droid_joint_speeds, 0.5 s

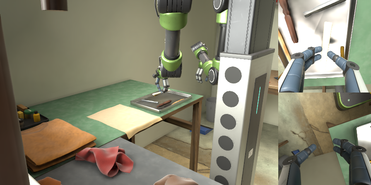R joints 38 -2 117 -36 -93 -124, 344 -506 106, 0 0 -100, 22 98 0, 44, tips 0 -31 145, 12 30 147, -12 30 147. L joints -52 31 63 -30 -66 -129, 498 -241 58, 0 -1 -100, 99 -13 0, 13, tips 0 15 145, 12 -15 147, -12 -15 146. Torso joints 619. Base. Camera -468 974 534, 66 -69 -30, -72 -69 -1

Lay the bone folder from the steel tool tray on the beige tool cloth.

[0.00, 0.00, 0.00, 0.00, 0.00, 0.00, 0.66, 0.000, 0.000, 0.000, 0.000, 0.000, 0.000, 0.000, 0.000, 0.000, 0.11, -0.50, 0.76, 0.06, -0.21, -0.18, 1.00, 0.000, 0.000, 0.000, 0.000, 0.000, 0.000, 0.000, 0.000, 0.000, 0.000, 0.000, 0.000, 0.000]
